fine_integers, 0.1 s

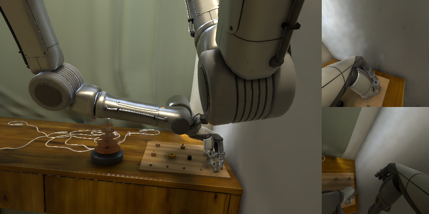R 562 13 370, 0 0 -100, 100 0 0, 104, tips 9 -10 133, 25 112 135, 7 113 135, -11 113 131. L 606 20 26, -2 -38 -93, -99 10 -2, 4, tips 16 -36 134, 17 -65 135, 7 -47 79, -10 -44 70. Camera 26 -244 323, 72 67 -18, 68 -73 7
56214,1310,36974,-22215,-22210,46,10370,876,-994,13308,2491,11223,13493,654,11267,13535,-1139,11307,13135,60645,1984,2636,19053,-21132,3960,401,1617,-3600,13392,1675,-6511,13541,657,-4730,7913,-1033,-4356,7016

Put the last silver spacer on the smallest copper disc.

56210,1292,36980,-22217,-22212,26,10370,877,-993,13308,2491,11222,13493,654,11266,13535,-1140,11305,13136,60645,1978,2643,19053,-21132,3961,0,1706,-5031,12994,1893,-5198,13084,653,-4706,7646,-1033,-4350,6789
